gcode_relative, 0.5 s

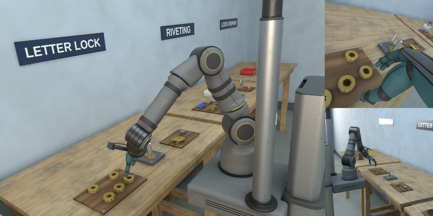R 382 231 97, 29 15 -95, 46 -89 0, 58, tips 13 3 105, 20 73 106, 5 76 105. Base. Camera -214 835 595, 55 -77 -32, -83 -56 -7

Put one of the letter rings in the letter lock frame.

G91 G1 X30.2 Y-26.8 Z-36.1 A-0.6 B0.8 C-0.1 S47.3
M100 (thumb) 0.1 3.6 0.1
M100 (index) 0.0 -2.7 -0.1
M100 (middle) 0.0 -2.1 0.0
